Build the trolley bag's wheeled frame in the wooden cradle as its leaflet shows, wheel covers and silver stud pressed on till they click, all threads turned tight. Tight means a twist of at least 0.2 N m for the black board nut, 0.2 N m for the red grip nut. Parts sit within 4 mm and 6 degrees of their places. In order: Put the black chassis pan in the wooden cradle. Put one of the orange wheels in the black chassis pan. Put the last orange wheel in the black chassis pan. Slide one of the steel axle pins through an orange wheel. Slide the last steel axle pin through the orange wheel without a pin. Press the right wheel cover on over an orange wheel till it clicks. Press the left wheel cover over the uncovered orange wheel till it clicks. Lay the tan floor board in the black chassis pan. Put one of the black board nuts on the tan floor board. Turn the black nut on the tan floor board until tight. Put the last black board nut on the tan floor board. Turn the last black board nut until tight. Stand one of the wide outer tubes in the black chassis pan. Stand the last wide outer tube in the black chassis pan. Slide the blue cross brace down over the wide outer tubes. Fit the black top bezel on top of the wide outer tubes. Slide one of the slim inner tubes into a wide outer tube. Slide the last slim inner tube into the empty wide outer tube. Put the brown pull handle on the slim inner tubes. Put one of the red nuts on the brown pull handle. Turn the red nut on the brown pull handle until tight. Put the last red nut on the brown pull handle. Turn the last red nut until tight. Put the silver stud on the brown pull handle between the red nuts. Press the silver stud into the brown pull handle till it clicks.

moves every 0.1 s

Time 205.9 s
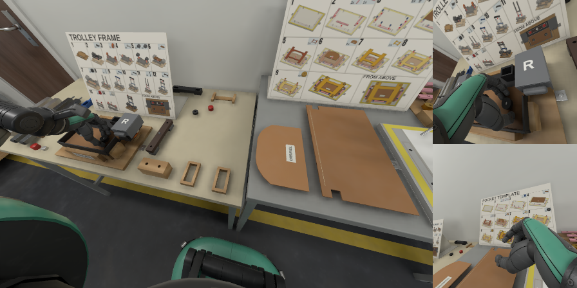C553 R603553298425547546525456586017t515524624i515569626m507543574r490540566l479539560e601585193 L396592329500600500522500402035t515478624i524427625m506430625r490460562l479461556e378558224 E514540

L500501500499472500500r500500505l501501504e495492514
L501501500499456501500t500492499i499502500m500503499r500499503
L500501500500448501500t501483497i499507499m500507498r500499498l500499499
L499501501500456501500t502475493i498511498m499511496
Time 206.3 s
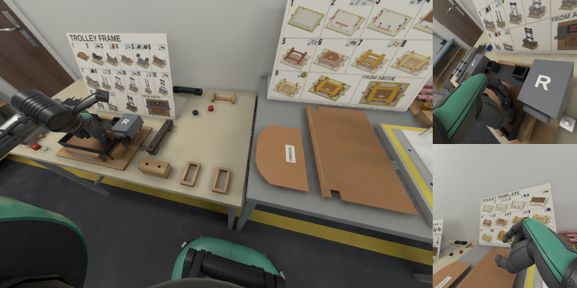C553 R603553298425547546525456586017t515524624i515569626m507543574r490540566l479539560e601585193 L397592329500600500572500431021t516469623i523432624m506434624r490459564l479461558e376555233 E514540

L499500501500475501500t501482494i499509498m499509497r500500497l501500497
Lt501490498i500503500m500505500r500500497l501499498
Lt501500501i500499501m500500501l501499498
Lt501506501i500496501m500497501r499500497l500500498
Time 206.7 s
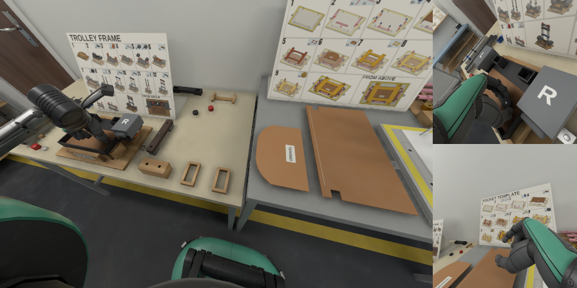C553 R603553298425547546525456586017t515524624i515569626m507543574r490540566l479539560e601585193 L397592329499600500581500441020t515469623i523433625m506435624r490459561l480460555e375552240 E514540

L499500500t501502501i500497501m500498501r499499498l499499498
Lt501492498i500503499m500504499r500499499l499500500
Lt502478493i499511497m500511496r500499500l500499500
Lt503469486i498517495m500516493r500499499l501500499
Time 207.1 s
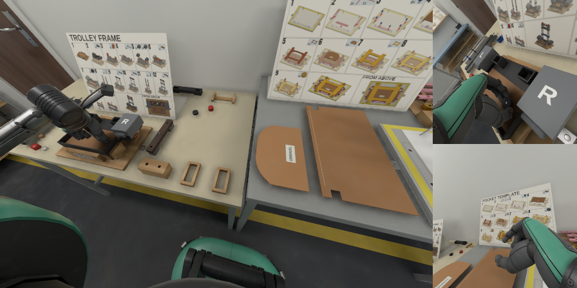C553 R603553298425547546525456586017t515524624i515569626m507543574r490540566l479539560e601585193 L397592329499600500581500441016t516467623i523435624m506437624r490458559l478459554e375552239 E514540

Lt504466484i498516495m499516493r500499498l500499498
Lt503473488i499513496m499512495r500499497
Lt503474489i499512496l500499498
L499500501500505500500t504471487i499514496m500513495
L499500501500510500500t504467484i498516495m500514493
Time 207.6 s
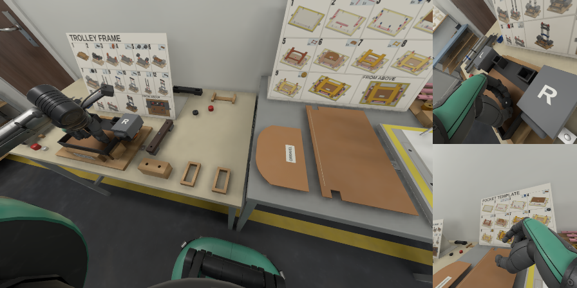C553 R603553298425547546525456586017t515524624i515569626m507543574r490540566l479539560e601585193 L397592329499600500579500439016t516467623i524435624m505438624r490457556l478458551e375552239 E514540

L499500501500514500500
L499500501500515500500e502504488
L499500501500515499500
L499500501500515499500
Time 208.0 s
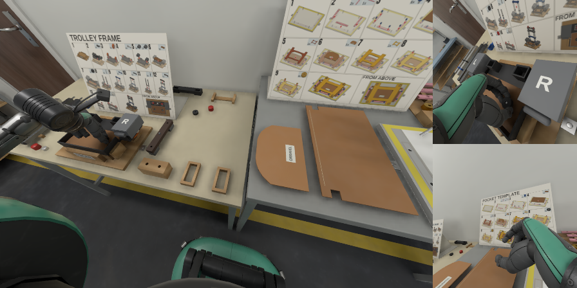C553 R603553298425547546525456586017t515524624i515569626m507543574r490540566l479539560e601585193 L396592329499600499566500425015t516468623i524435624m506438624r490457556l478458551e375554234 E514540

L500500501500515500500
L500500501500515500500
L500500501500515500500
L500500501500515499500
